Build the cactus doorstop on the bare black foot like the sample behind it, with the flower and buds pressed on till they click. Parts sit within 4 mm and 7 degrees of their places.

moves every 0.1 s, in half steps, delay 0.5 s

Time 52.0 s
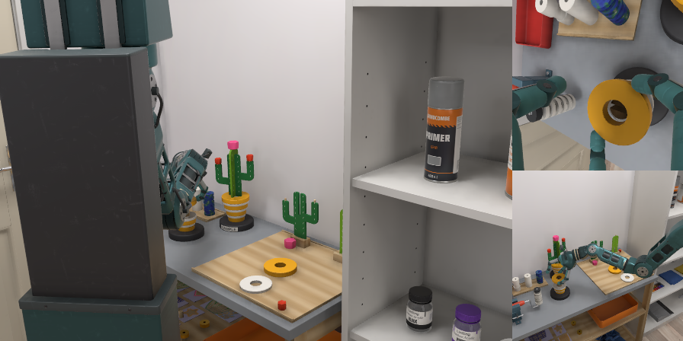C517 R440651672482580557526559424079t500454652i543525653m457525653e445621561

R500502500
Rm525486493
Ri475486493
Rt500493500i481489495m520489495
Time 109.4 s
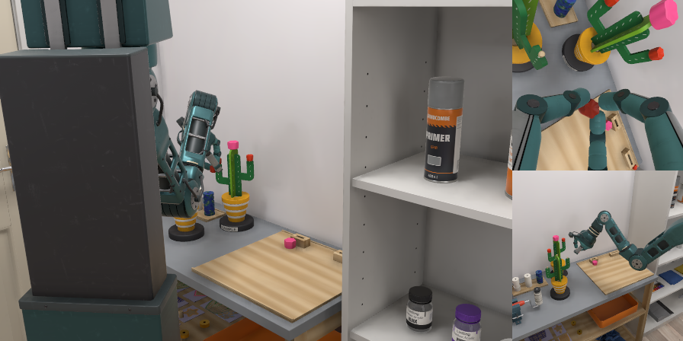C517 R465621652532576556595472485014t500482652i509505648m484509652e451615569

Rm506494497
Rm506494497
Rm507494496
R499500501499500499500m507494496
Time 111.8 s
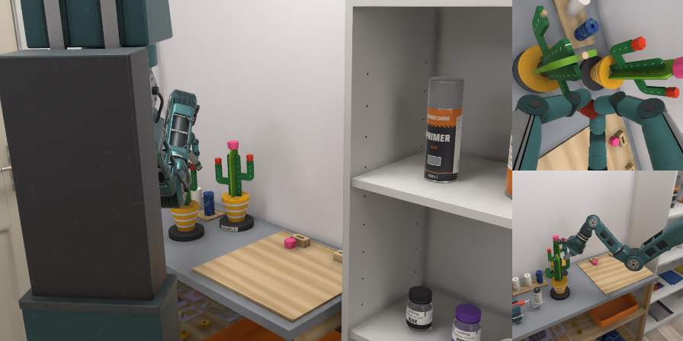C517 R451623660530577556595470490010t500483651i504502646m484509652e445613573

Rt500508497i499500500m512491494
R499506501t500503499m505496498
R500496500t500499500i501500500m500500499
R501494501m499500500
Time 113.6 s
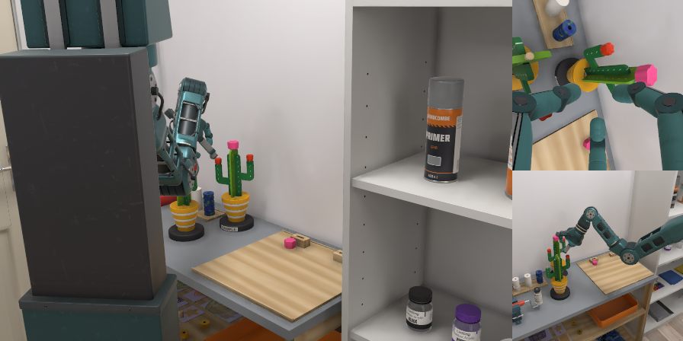C517 R462616666535572561591458498041t500471652i524514652m475515652e449607579

R573502477487486450500
R570502472482488448500
R565504468478490450500
R561502467477492451500
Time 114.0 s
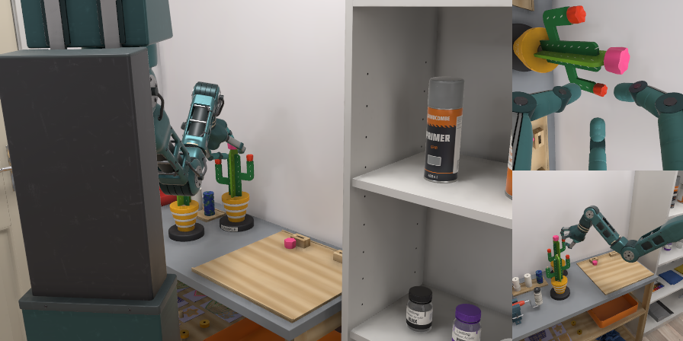C517 R481616668546558568570429513042t500471652i525515653m474515652e454607578

R558502464473492453500
R558502461470494456500
R556502460466496457500
R554504457463498460500
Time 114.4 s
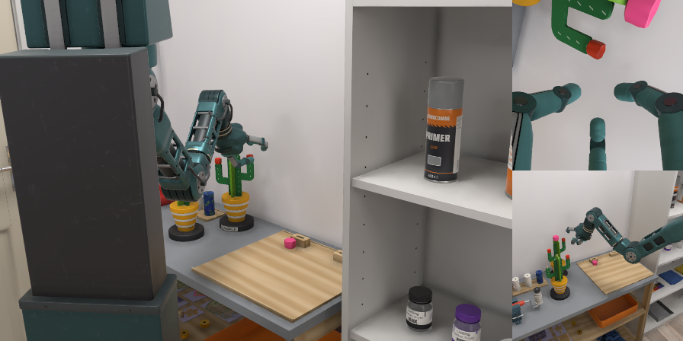C517 R497616663557545569537411527042t500471652i525515653m474515652e455610575

R552502456460500463500
R551504457458500466500
R548504457455498469500
R546504456452498472500
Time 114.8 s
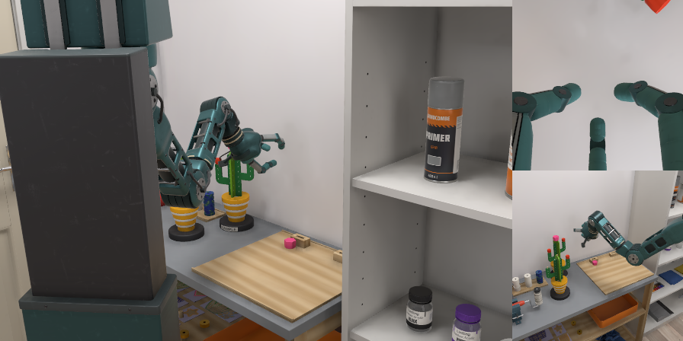C517 R510616655567537565504411546042t500471652i525515653m474515652e455613572

R548504454451500476500
R546506453450500481500
R545506454448500482500
R544506456448498485500
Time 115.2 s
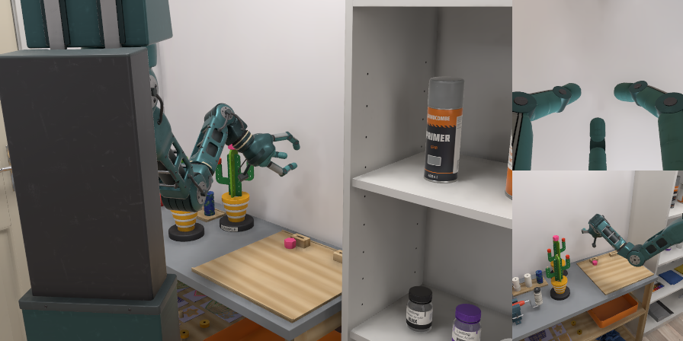C517 R522617646575534556480431569042t500471652i525515653m474515652e456614570

R544506456447498489500
R544508456446498494500
R542510457446496496500
R542510457446496499500
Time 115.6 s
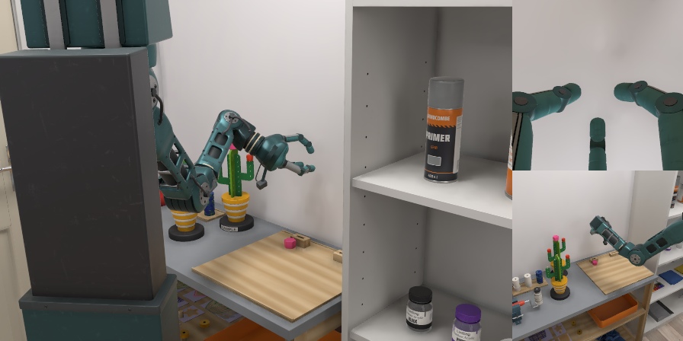C517 R532618636581539544469464588042t500471652i525515653m474515652e458614569

R542512457446496502500
R542514457448494506500
R542518457448492509500
R544520459448492512500
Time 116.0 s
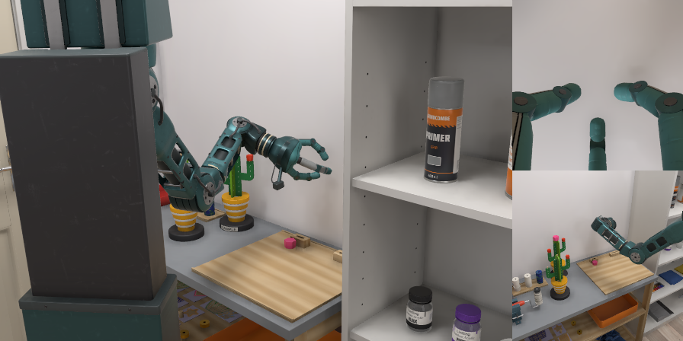C517 R542620626584546529466503594042t500471652i525515653m474515652e461613569

R545522460448492515500
R544526462450490519500
R544532464451488520500
R543538469454488523500
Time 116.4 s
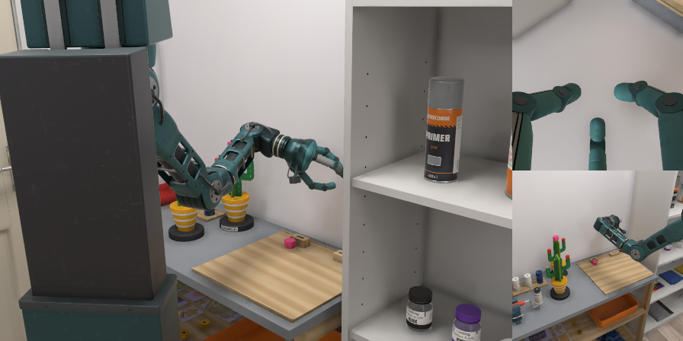C517 R551623616582556512462539584042t500471652i525515653m474515652e466612568

R539544473454488526500
R530544482463490523500
R519540491474492517500
R508526497486496509500
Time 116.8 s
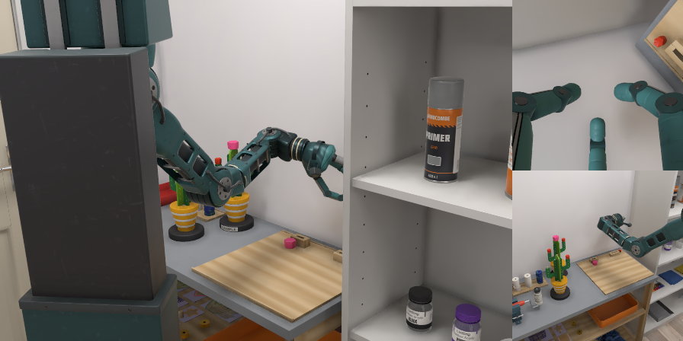C517 R560628607575566493451562561042t500471652i525515653m474515652e472610568

R501510499496498504500
hold
hold
hold
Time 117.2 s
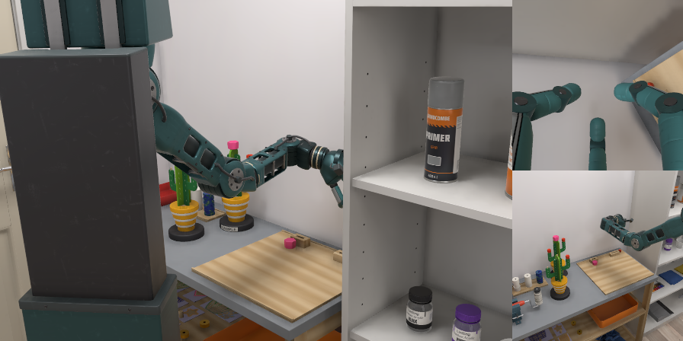C517 R568637601564573476436568535042t500471652i525515653m474515652e479604569

R500506500
R499518501e500516500
R499530501e500534500
R500544500e500544500
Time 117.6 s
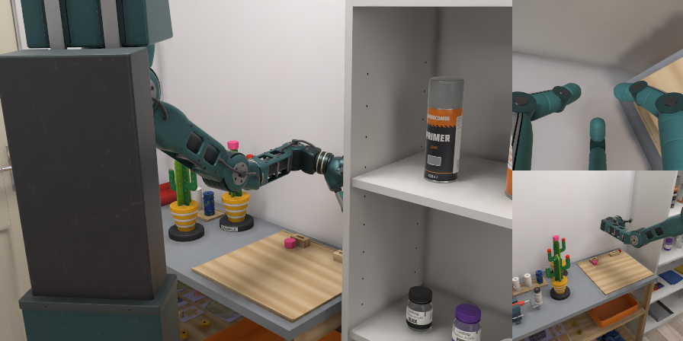C517 R569640600561574473432567529042t500471652i525515653m474515652e480602570

R500552500e501542501
R500550500e501540501
R500542500e501540501
R500538500e500540500
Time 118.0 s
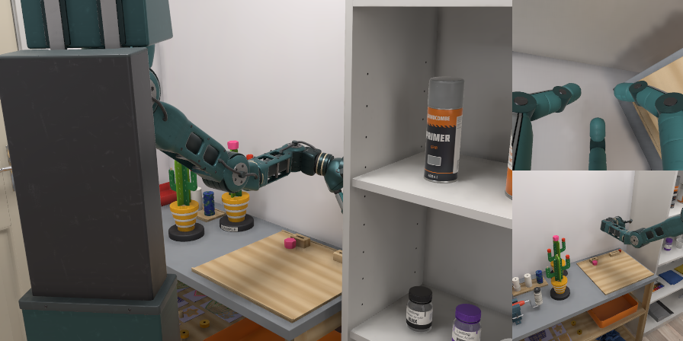C517 R569642600561574473432567530042t500471652i525515653m474515652e480603570

R500538500e500540500
R500540500e500540500
R500538500e500540500
R500538500e500540500
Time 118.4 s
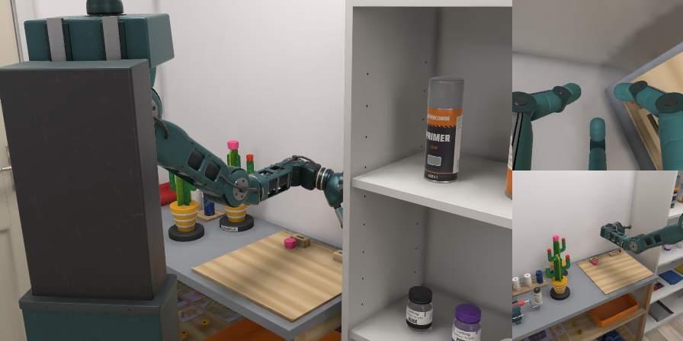C517 R569653600561574473432567530042t500471652i525515653m474515652e480612570

R500538500e500540500
R500534500e500542500
R500524500e499538499
R500510500e499520499
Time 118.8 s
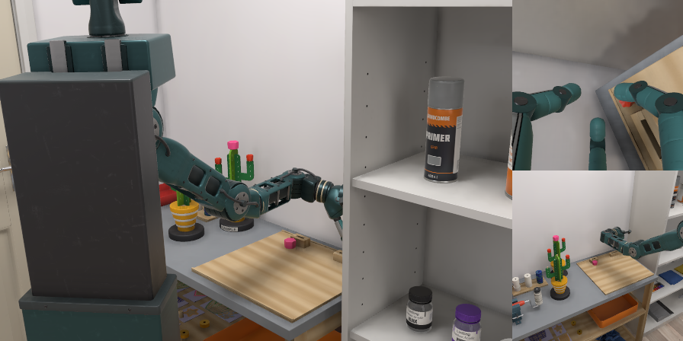C517 R569661600561574473432567530042t500471652i525515653m474515652e480621570

hold
hold
hold
hold
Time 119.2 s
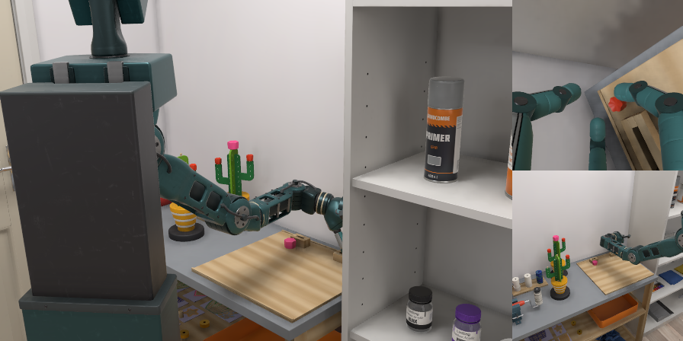C517 R569669600561574473432567530042t500471652i525515653m474515652e480629570

R500512500
R500524500
R500526500
R501520501
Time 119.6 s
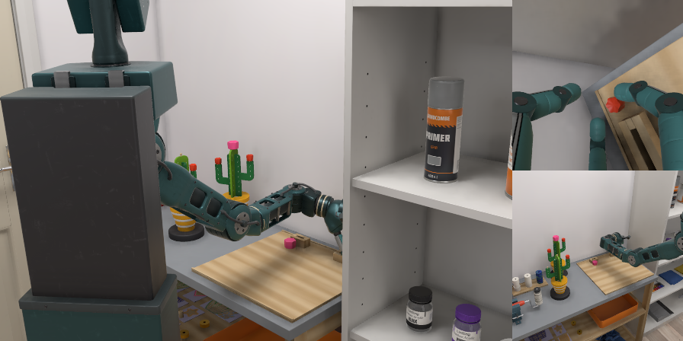C517 R569670600561574473432567530042t500471652i525515653m474515652e480632570

R500512500
hold
hold
R500502500
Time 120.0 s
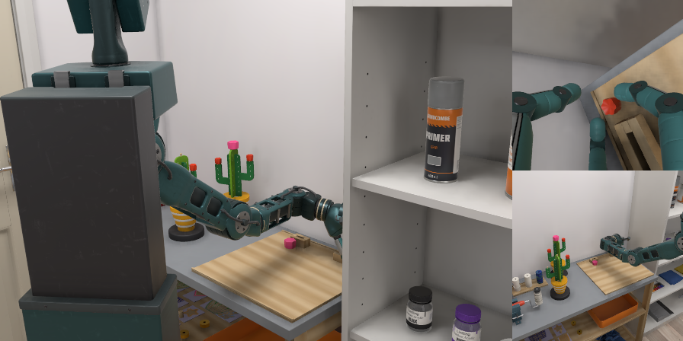C517 R569673600561574473432567530042t500471652i525515653m474515652e480631570

hold
hold
R500504500t500503500i497498500m501499501
R500506500t500508500i492496500m506497501
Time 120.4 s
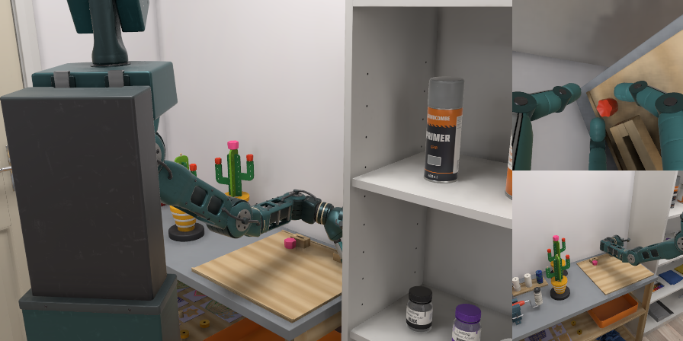C517 R569675600562574473432567530042t500471652i525515653m475515652e481630571

Rt500512500i489494500m509495501
Rt500512500i489494500m510494500
Rt500502500i497498499m503498499
Rt500504498i493496497m507496497
Rt500504497i491495495m508495495
hold
